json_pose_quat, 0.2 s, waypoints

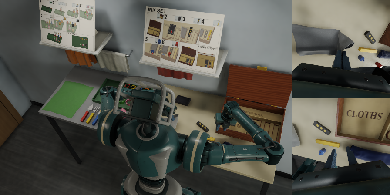R 383 -245 111, 0 21 -98, 34 -92 -20, 31. L 375 47 95, 0 -28 -96, 0 -96 28, 2. Base. Camera -568 -419 1512, 56 36 -75, 39 -91 -15
{"right": {"position": [0.383, -0.245, 0.111], "rotation": [0.104, -0.980, -0.171, -0.020], "gripper": 0.031}, "left": {"position": [0.375, 0.047, 0.095], "rotation": [0.143, 0.990, 0.001, 0.001], "gripper": 0.002}, "base": [0.000, 0.000, 0.000]}

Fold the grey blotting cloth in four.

{"right": {"position": [0.383, -0.246, 0.111]}, "left": {"position": [0.374, 0.070, 0.101], "rotation": [0.165, 0.986, 0.001, 0.003], "gripper": 0.000}}
